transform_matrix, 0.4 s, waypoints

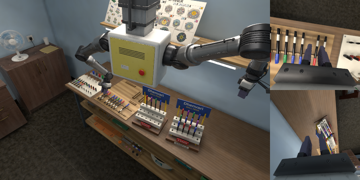R 130 -590 533, 0 0 -100, -94 33 0, 24. L 176 470 102, -45 10 -89, 22 98 0, 21. Base. Camera -807 -414 1171, 68 37 -63, 48 -88 -1
right matrix: -0.327 -0.945 0.002 0.130 -0.945 0.327 0.002 -0.590 -0.002 -0.001 -1.000 0.533; gripper: 0.024
left matrix: -0.867 0.216 -0.449 0.176 0.193 0.976 0.095 0.470 0.459 -0.004 -0.888 0.102; gripper: 0.021
base: 0.000 0.000 0.000

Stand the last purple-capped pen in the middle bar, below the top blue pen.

right matrix: -0.327 -0.945 0.002 0.130 -0.945 0.327 0.002 -0.591 -0.002 -0.001 -1.000 0.533
left matrix: -0.804 0.209 -0.556 0.185 0.170 0.978 0.122 0.515 0.569 0.003 -0.822 0.070
